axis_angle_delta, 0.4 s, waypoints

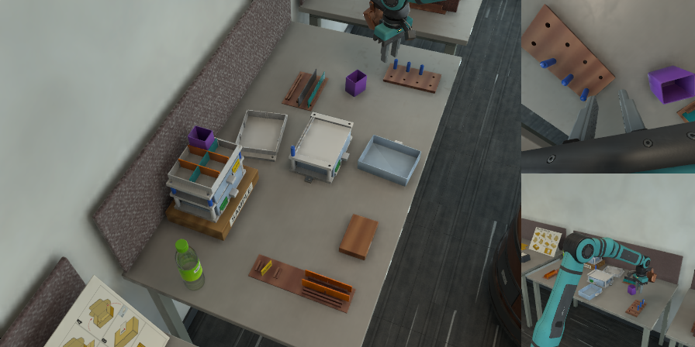R 813 93 736, 0 1 -100, 16 99 1, 30. Camera 94 1246 1860, 48 -39 -78, -70 -71 -8

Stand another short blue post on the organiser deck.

position: 0.3 -5.0 -1.4; rotation: -0.54 -0.59 0.60 0.7
